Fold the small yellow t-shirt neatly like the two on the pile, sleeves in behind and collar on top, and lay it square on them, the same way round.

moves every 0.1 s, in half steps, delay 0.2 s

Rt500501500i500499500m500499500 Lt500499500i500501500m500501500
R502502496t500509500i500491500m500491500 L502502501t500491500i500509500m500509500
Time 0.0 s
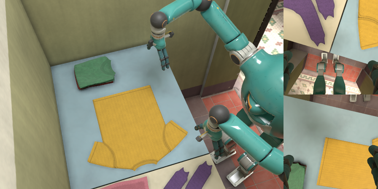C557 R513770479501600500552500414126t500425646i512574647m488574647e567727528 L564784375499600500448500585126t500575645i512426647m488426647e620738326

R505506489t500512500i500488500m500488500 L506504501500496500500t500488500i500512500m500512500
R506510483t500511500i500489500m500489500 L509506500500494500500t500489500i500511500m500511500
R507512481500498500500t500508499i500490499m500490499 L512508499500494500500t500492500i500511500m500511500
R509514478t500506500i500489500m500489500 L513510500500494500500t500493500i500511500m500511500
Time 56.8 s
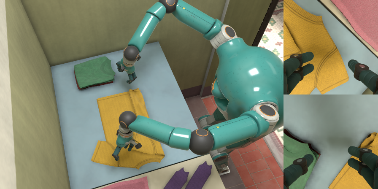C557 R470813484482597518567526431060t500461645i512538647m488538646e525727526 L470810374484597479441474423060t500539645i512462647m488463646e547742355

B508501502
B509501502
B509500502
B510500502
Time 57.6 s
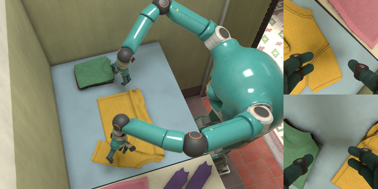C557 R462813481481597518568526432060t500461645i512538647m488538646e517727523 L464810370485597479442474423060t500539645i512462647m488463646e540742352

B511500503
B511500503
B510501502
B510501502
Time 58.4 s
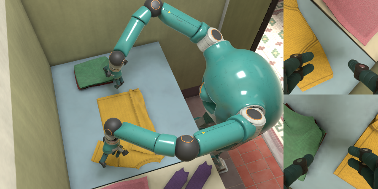C557 R453813476481597518569526433060t500461645i512538647m488538646e507727519 L456811366485597479443474422060t500539645i512462647m488463646e533742349

B507500501
B506500501
B505500501
B504500501
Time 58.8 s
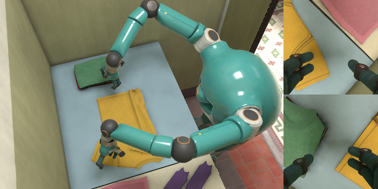C557 R450813475481597518569526433060t500461645i512538647m488538646e504727518 L453811364485597479443474422060t500539645i512462647m488463646e530742348

B503500501
B502500501
hold
hold
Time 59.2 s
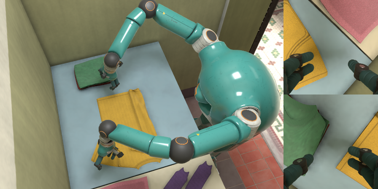C557 R448813474481597518570526433060t500461645i512538647m488538646e502727518 L452811364485597479444474421060t500539645i512462647m488463646e529742347

hold
hold
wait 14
R497500496499496497500t500507500i500493500m500493500 L500500504501506498500t500493500i500507500m500507500
R497500492499490497500t500512500i500488500m500488500 L497500510502510496500t500488500i500512500m500512500
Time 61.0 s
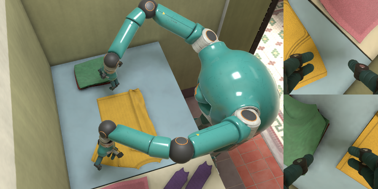C557 R448813474481597518570526433060t500461645i512538647m488538646e502727518 L452810363485597479444474421060t500539645i512462647m488463646e529742347

R496500489497486496500t500512500i500488500m500488500 L496500512502514496500t500488500i500512500m500512500
R495502487498484495500t500503500i500497500m500498500 L497502514502518496500t500497500i500502500m500502500
R494502486499482493500t500511497i500491498m500491498 L496502516503522495500t500489497i500509498m500509498
R493502483497480492500t500502500i500498500m500499500 L495502520504524493500t500497500i500502500m500502500
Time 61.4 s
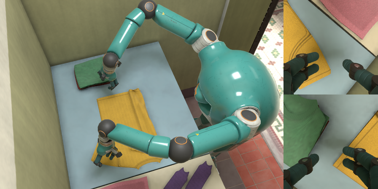C557 R447813472482597515576523440038t500472646i512527647m488527647e501729517 L451811366486597482435477428038t500528645i512473647m488473647e528743348

R494504481495476491500t500510497i500492498m500492498 L494502521505526494500t500489497i500509498m500509498
R492504480495474491500t500499501i500500501m500499501 L494504521505530494500t500502502i500500501m500500501
R491506482495474491500t500504500i500496500m500497500 L494506521504532491500t500502501
R491506482496472489500t500496502i500502501m500501501 L494506521504532491500
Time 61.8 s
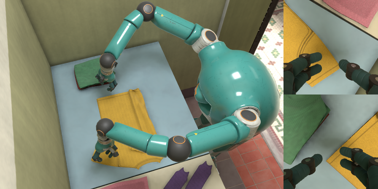C557 R446814468487599509587516453026t500479644i512522646m488522645e500731516 L450811371488598488421483441025t500521644i512479645m488479645e527745350

R491508482496470489500 L493508523504534491500
R491508482495470491500 L492508521506534492500
R492510485495470491500i500501500 L492512521506534492500t500501500
R492510485496470489500 L490512520504534491500
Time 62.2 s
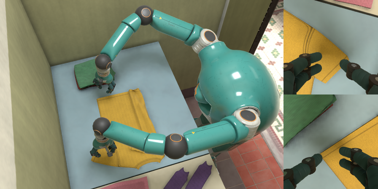C557 R444815464492600504596508473030t500476646i512523647m488523646e497736513 L449813376492600494408490463031t500524645i512477647m488477647e524749354

R491512487496472489500 L490512520504534491500
R490514488495472491500m500501500 L489512517504534493500
R492518489498472495500 L491516513503532495500
R494522490501472498500 L491518513503530495500
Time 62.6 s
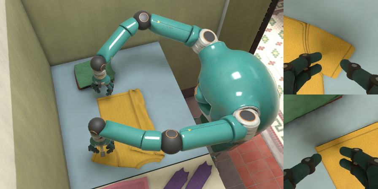C557 R442818461499600500600501495031t500475646i512523647m488523646e495741510 L447816380498600499401498488032t500525645i512477647m488477647e521754362

R493524492500474500500 L492522512502528496500
R495528493499478502500 L492528512500528500500
R495528493499480502500 L494532508499524502500
R496526496500482500500 L495530506500520500500
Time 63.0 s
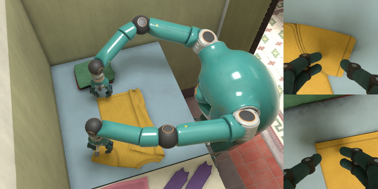C557 R440823459500600500599500514031t500475646i512523647m488524646e493745508 L445821382500600500400500510032t500525645i512477647m488477647e519759368

R496520498500486500500 L495524506500516500500
R496516498500488500500 L497520505500514500500
R499510497 L499510502
hold
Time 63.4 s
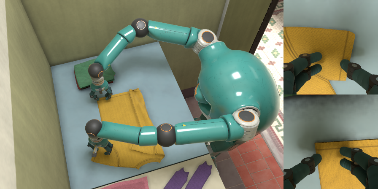C557 R440828458500600500597500526031t500475646i512523647m488524646e493748506 L445826384500600500403500523032t500525645i512477647m488477647e518763371

L498500499
hold
hold
hold
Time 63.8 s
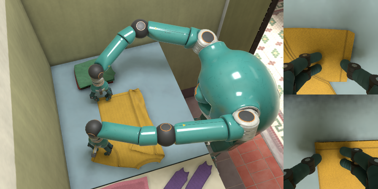C557 R440829458500600500596500526031t500475646i512523647m488524646e493748506 L444827384500600500403500524032t500525645i512477647m488477647e518763372

hold
R499498502
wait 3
R500504500 L500504500
R500508500 L500508500
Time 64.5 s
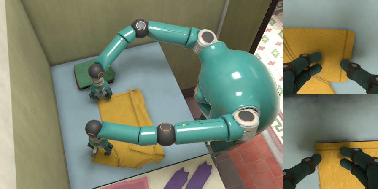C557 R440828458500600500597500526031t500475646i512523647m488524646e493748506 L444827384500600500403500523032t500525645i512477647m488477647e518763372

R500512500 L500510500
R500514500 L500512500
R500514500 L500512500
R500510500 L500510500
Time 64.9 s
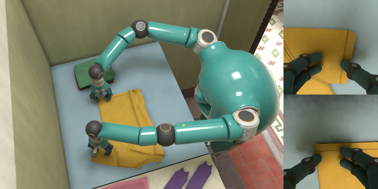C557 R440830458500600500596500526031t500475646i512523647m488524646e492749506 L444829384500600500403500523032t500525645i512477647m488477647e518764372

hold
hold
R498504499 L500506500i500499500m500499500
hold
L500506500
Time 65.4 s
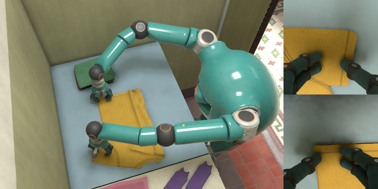C557 R440832458500600500597500526031t500475646i512523647m488523646e492750506 L444830384500600500403500523032t500525645i512477647m488477647e518765373

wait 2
R502502501t500505500i500495500m500496500 L502506501t500496500i500504500m500504500
R504502502 L504506500
R505502503t500505500m500496500 L507506499t500496500i500504500m500504500
R504502502t500505500i500496500m500496500 L507506499t500496500i500504500m500504500
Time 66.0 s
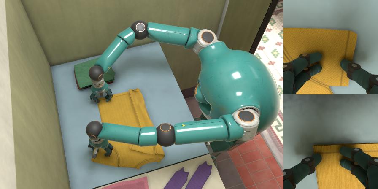C557 R440832458500600500596500526027t500477646i512522646m488522646e492750506 L445830384500600500403500523029t500524645i512478646m488478646e518764371

R504502502t500505500i500496501m500496501 L505506498t500496501i500504501m500504501
R505502503t500505500i500496501m500496501 L505506498t500496501i500503501
R505502503t500505500i500495500m500496500 L507506499t500496500i500504500m500504500
R504504502t500505500i500495500m500495500e504490502 L508508497t500494500i500505500m500505500
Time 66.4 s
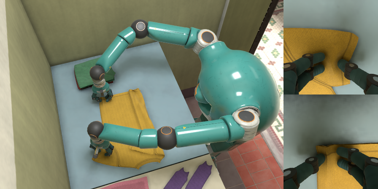C557 R441832459500600500597500526017t500483646i512517647m488517647e492749507 L446830384500600500403500523019t500519645i512483646m488483646e519763368

R504504502t500505500i500495500m500495500e504490502 L508508497i500505500m500505500
R506502501t500505500i500495500m500495500e499498502 Lt500495500m500504500
Rt500506500i500495500m500495500 L505508498t500495500i500504500m500504500
Rt500506500i500495500m500495500 L503508499t500495500i500504500m500504500
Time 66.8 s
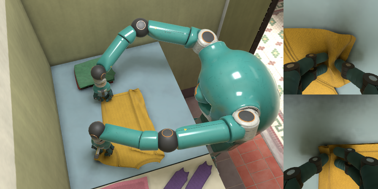C557 R442832459500600500597500526006t500489646i512511647m488512647e493748508 L447830383499600500403499523008t500514646i512488646m488488646e520762365

Rt500506499i500495500m500495500 Lt500495500i500504500m500504500
Rt500507499i500494500m500495500 Lt500495500i500505500m500505500
Rt500502499i500493500m500494500 Lt500500499i500505500m500505500
Ri500498499m500493499 Lt500501500i500506500m500505500
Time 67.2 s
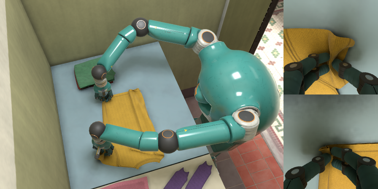C557 R443832459500600500597500526000t500493647i512507648m488507648e493748508 L447829383499600500403499523000t500509646i512492647m488492647e520762364

Rt500506498i500496498m500497499 Li500506500m500506500
Rt500517492i500488494m500490494 Li500506500m500506500
Rt500526486i500481490m500483490 Lt500493497i500505497m500506497
Rt500529482i500477488m500478488 Lt500481491i500513493m500513493
Lt500473485i500519489m500519489
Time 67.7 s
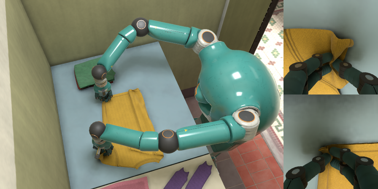C557 R443832459500600500596500526000t500493647i512506647m488506647e493748508 L448829383500600500403500523000t500512646i512496648m488496648e520762364

Lt500472484i500521488m500521488
Rm500480489
Li500520489
L501504498500498500500
R499498502 L502494501500492500500
R500492500501498503500 L502482501500488500500
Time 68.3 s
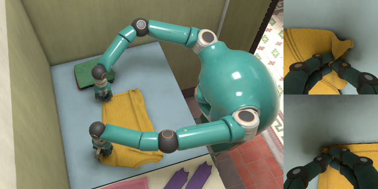C557 R443832459500600500597500526000t500494646i512505647m488505647e493748508 L447830383500600500403500523000t500509645i512497646m488496647e520762364

R502492501 L504478502500484500500
R504494502498500504500 L508478502501484503500
R504496502498500504500 L512480504500484504500
R504496500497498505500 L514482503500484504500
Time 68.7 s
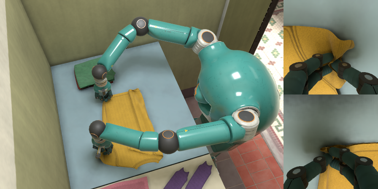C557 R443831459499600500596501527000t500494646i512505647m488505647e493746510 L448826384499600500401499514000t500509645i512497646m488496647e521759361

R504494500499498506500 L516484504501484507500
R505494503498500508500 L518482504500484509500
R506496501498500508500 L520482505500484509500
R505496503498500508500 L523484507501484512500e519466467
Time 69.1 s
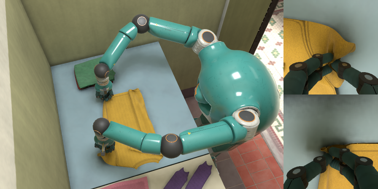C557 R444829459494600499596506528000t500494646i512505647m488505647e494744512 L451822384494600500400494502000t500509645i512497646m488496647e524754354

R505496503497500510500 L525486508500484513500
R507496504496498512500 L527486509500484513500
R509496504497498510500 L527488509500484513500
R508496502497500510500 L527488509497486514500
